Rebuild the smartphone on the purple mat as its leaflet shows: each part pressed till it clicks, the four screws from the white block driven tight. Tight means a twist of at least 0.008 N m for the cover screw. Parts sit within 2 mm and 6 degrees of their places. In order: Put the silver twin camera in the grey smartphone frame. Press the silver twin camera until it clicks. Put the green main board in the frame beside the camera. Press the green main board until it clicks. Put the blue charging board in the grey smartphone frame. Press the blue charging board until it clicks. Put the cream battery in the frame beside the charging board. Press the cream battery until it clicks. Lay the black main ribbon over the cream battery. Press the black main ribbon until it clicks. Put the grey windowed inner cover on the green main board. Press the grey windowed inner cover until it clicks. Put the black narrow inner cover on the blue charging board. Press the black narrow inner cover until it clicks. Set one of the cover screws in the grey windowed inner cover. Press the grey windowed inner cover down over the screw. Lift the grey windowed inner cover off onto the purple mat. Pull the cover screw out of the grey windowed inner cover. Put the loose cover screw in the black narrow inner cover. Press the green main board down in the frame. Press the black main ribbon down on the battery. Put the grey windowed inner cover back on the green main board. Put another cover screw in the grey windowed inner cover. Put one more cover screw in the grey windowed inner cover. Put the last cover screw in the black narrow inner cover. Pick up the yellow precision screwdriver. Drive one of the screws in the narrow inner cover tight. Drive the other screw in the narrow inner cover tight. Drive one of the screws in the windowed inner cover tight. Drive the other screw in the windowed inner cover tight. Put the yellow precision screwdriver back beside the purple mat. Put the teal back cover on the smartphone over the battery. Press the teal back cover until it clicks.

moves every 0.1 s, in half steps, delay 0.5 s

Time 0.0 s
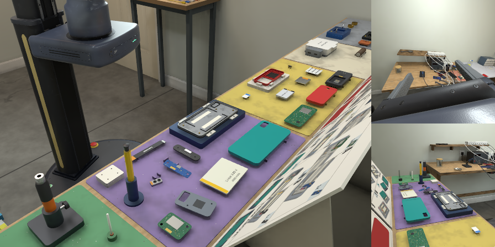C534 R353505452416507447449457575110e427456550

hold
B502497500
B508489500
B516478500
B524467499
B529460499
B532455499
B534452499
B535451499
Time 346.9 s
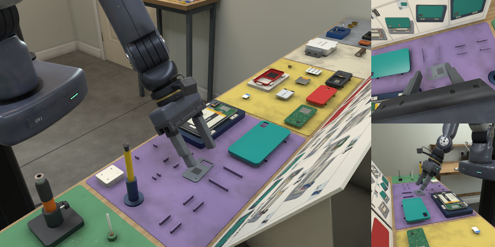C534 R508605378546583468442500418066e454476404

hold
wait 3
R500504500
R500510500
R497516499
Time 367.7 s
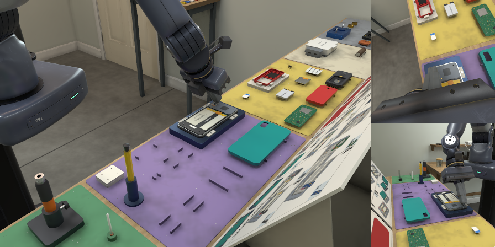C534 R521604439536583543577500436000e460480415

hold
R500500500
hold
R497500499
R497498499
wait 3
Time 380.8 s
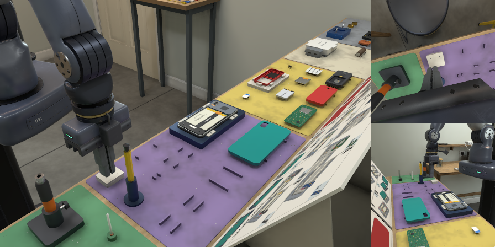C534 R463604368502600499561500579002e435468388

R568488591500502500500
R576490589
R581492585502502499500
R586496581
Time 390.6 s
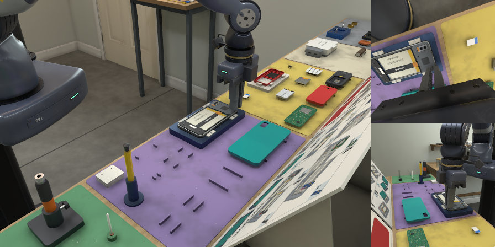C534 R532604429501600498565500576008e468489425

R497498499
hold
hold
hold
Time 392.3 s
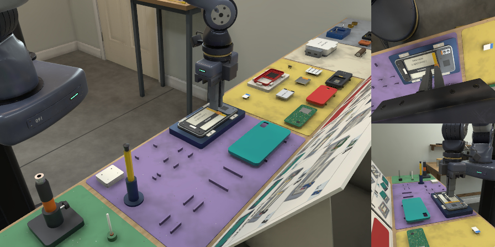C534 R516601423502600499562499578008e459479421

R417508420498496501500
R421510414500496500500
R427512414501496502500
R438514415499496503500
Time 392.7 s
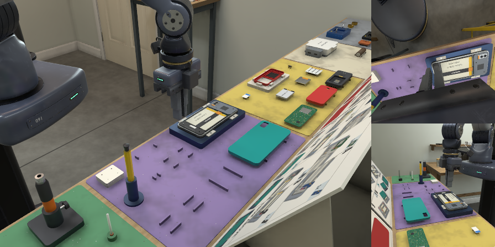C534 R494600410502600499560499580008e448470414

R451516421498496501500
R466516442498496501500
R482512464
R494504483
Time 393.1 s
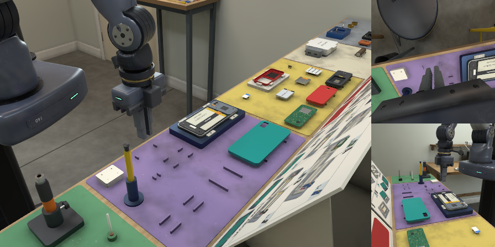C534 R476602393502600499557499582008e441467403

R498500494
hold
hold
hold
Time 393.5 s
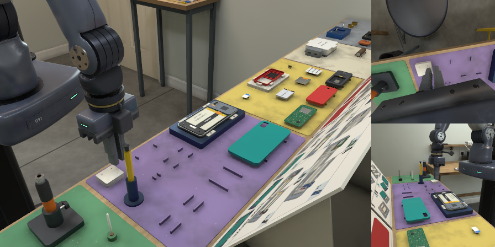C534 R464606377502600500555499584008e438468392

hold
hold
hold
hold
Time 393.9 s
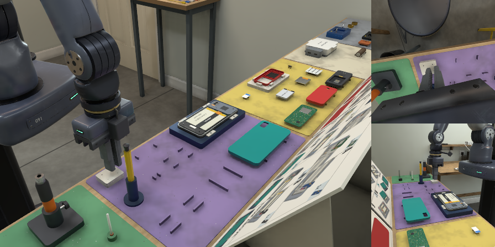C534 R464606374501600499554500584008e438468390

R501500502
hold
R500500500
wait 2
R498502501
R496504501
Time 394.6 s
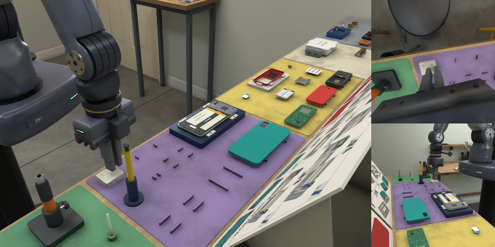C534 R464606375501600499554500584008e438468391

R495508504
R493510504
R494508502
R496504501
hold
R498500501
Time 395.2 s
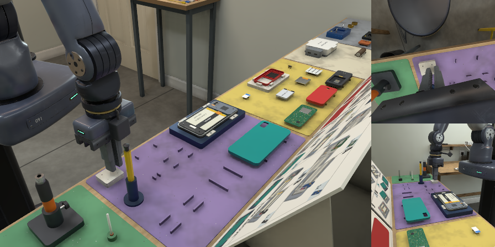C534 R464607375501600499554500584008e438469390

hold
hold
R498502501
hold
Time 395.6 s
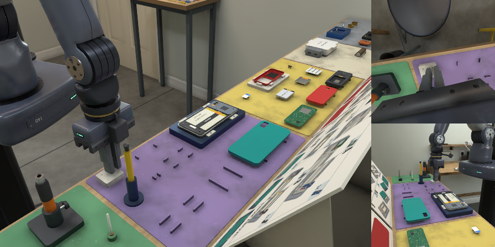C534 R463609375501600499555500584008e440470390

R500502500
hold
hold
R500500500499500498503
R500500500499500498503
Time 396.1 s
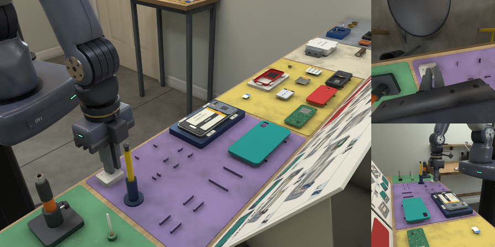C534 R463609375501600499555500584008e440470389

R500500500500500500497
hold
hold
R497500499
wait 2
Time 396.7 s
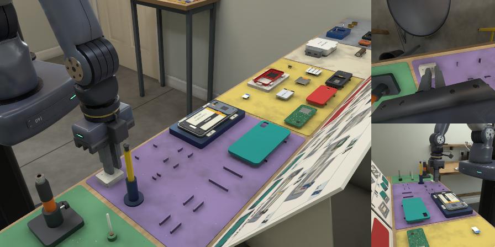C534 R463609375502600499554500584011e440470389

R498500501500500500505
hold
hold
hold
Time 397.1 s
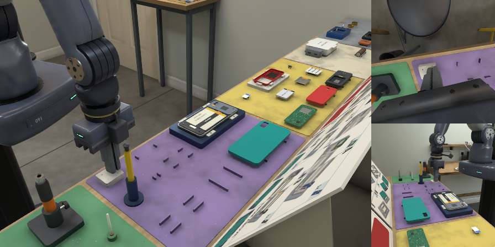C534 R463609375502600499554500584003e440470389

hold
hold
R498500501500500500503
R498500501500500500503
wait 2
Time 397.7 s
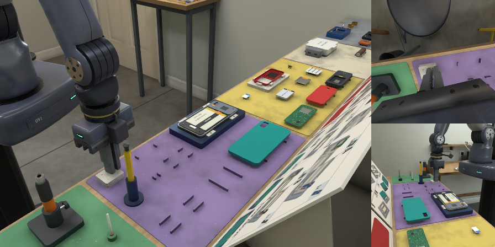C534 R463609375502600499554500584006e440470389

hold
hold
R500500500500500500503
R500500500500500500503
R500500500500500500497
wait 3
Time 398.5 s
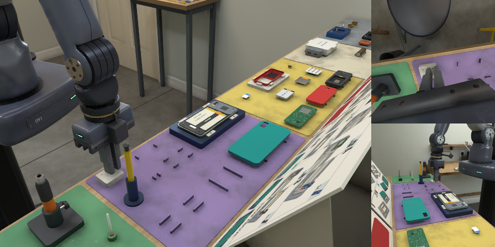C534 R463609375502600499554500584008e440470389

hold
R497500499500500500506
hold
hold
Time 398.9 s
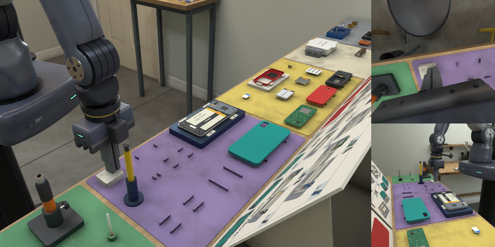C534 R463609375501600499554500584002e440470390

hold
hold
hold
hold
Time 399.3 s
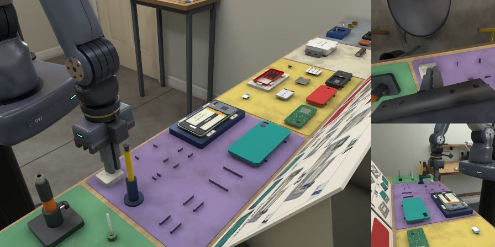C534 R463609375501600499554500584007e440470389

R500500500500500500503
R500500500500500500503
hold
R500500500499500498497
hold
R498500501500500500500
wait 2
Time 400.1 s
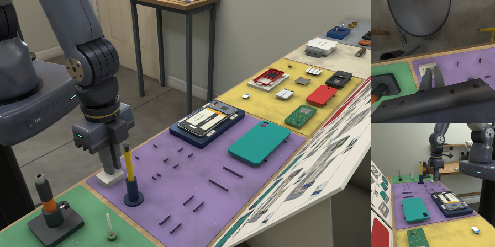C534 R463609375501600499554500584009e440470389

hold
R498500501500500500506
hold
hold
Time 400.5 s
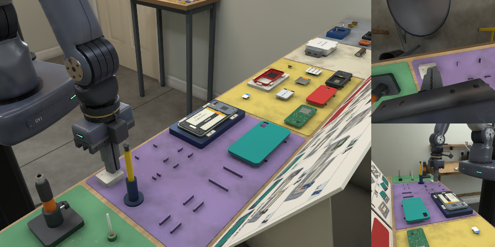C534 R463609375502600499554500584002e440470389

R500500500
hold
hold
hold
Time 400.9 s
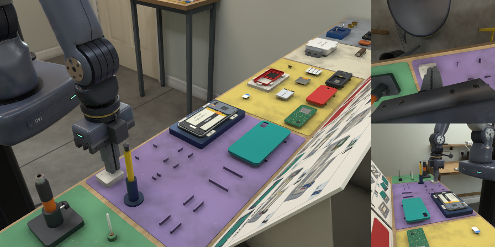C534 R463609375502600499554500584005e440470389

R500500500500500500503
R500500500500500500503
R500500500500500500503
hold
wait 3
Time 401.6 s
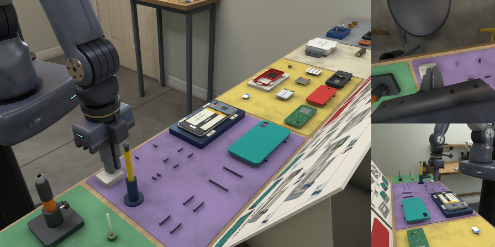C534 R463609375501600499554500584008e440470389

R497500499499500498503
R497500499499500498503
R498500501500500500494
hold
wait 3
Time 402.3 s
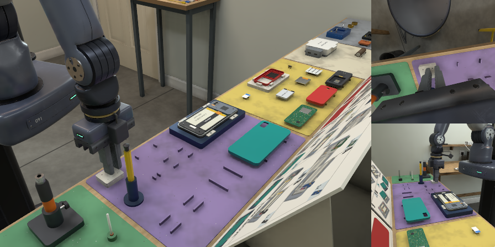C534 R463609375502600499554500584012e440470389

R500500500
hold
hold
hold
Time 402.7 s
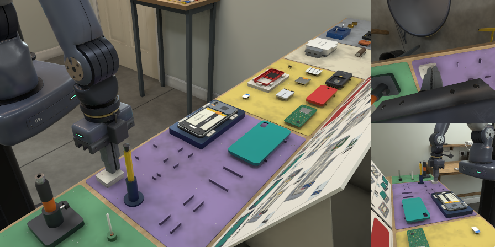C534 R463609375502600499554500584002e440470389

R498480501
R498464501
R498472501
hold
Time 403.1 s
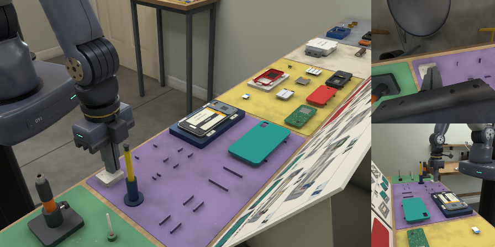C534 R463609375502600499554500584002e440470389

hold
hold
hold
R511492509
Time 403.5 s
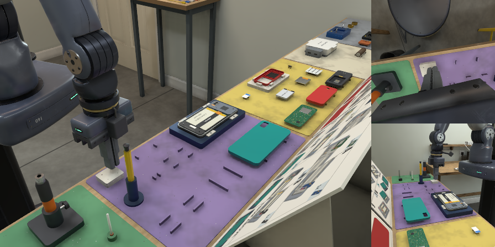C534 R463605375502600499554500584002e437467392

R527482523500502500500
R546474544500504500500
R562472561500506500500
R574476572502506499500
R583480578502504499500
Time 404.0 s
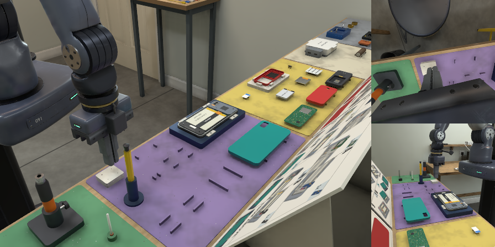C534 R463604375502600499554500584002e436467392

R583488580500504500500
R583494580500504500500
R583498580502504499500
R585502579501504497500
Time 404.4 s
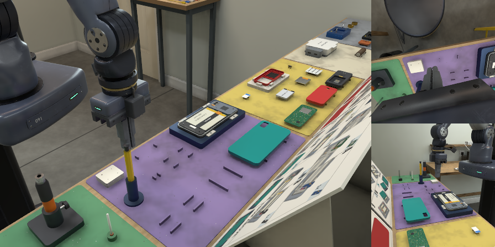C534 R472599385501600498557501582002e437465400

R586508581501504497500
R581514579502506499500
R574522572502506499500
R567526562501504497500
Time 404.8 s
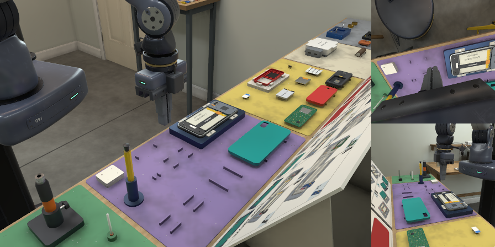C534 R491597402501600498559501580002e444467411

R546524544501504497500
R525518523
R509508510
hold
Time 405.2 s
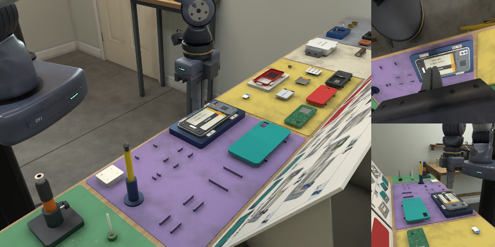C534 R509598420501600498562501578002e454475420

R499498498
hold
hold
hold
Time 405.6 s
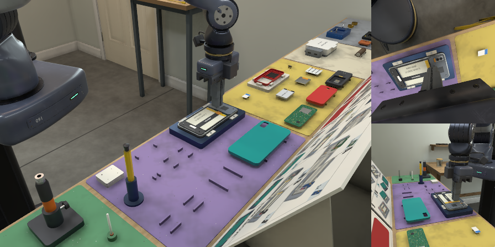C534 R520604431501600498565500576002e462483425

hold
hold
hold
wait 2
R497496499
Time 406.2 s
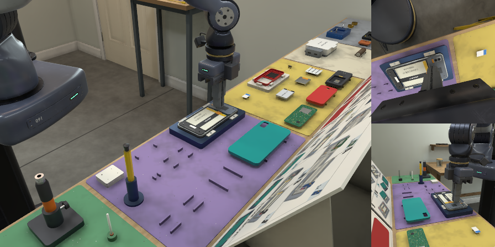C534 R521604431502600499565500576002e462483426

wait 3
R494498494
R488498489
R482498483
R479498480
R484498482
R487498487
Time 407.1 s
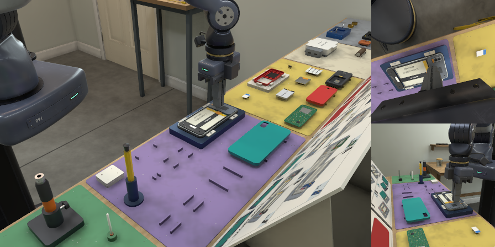C534 R520604431502600499565500576002e462483426

hold
R495498497
R497498499
hold
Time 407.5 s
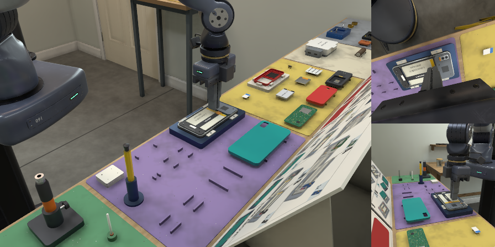C534 R517604427502600499565500576002e461481424

hold
hold
hold
hold
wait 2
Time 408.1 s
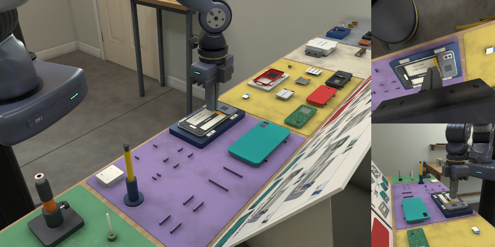C534 R516604426502600499565500576002e460480423

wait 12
R498500501
R501500504
R506500506
R507500508
R508502510
R510502511
R510502511
R508502510
R504502507
R503500503
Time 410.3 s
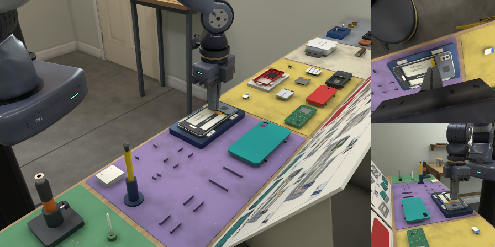C534 R517604428502600499565500576002e461481424

hold
hold
hold
hold
